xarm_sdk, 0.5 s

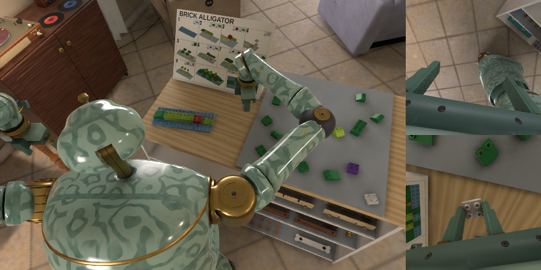R 604 -297 76, 1 0 -100, -100 -7 -1, 31. L 335 353 197, 0 0 -100, 0 -100 0, 110. Base. Camera -67 -242 857, 56 11 -82, 5 -99 -11
right.set_servo_cartesian([603.7, -297.2, 76.3, -179.2, -0.2, -86.2])
right.set_gripper_position(237)
left.set_servo_cartesian([334.9, 353.4, 196.6, -180.0, 0.0, 0.1])
left.set_gripper_position(850)
base.move(0.0, 0.0, 0.0)

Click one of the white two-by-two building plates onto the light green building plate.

right.set_servo_cartesian([582.9, -180.4, 70.2, -179.3, 0.0, -97.2])
right.set_gripper_position(0)
left.set_servo_cartesian([334.8, 353.4, 196.6, -180.0, 0.0, 0.1])
base.move(-0.1, 0.1, 0.0)
